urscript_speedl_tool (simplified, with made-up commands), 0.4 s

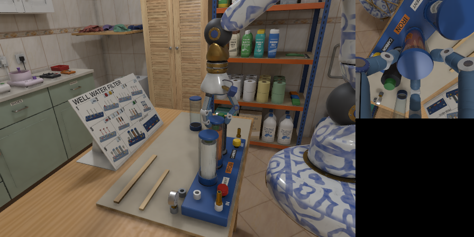R 105 293 634, 0 100 -1, -98 0 21, 51, tips 0 -34 146, 30 17 146, -26 16 146. Base. Camera 1308, -2 41 91, 100 4 0

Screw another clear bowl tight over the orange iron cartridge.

speedl(in_tool([0.000, -0.006, 0.001, -0.02, 0.00, 2.18]), a=5)
rq_move(192)
set_thumb([0.000, 0.000, 0.000])
set_index([0.000, 0.000, 0.000])
set_middle([-0.003, 0.004, 0.002])
set_base([0.000, 0.000, 0.000])
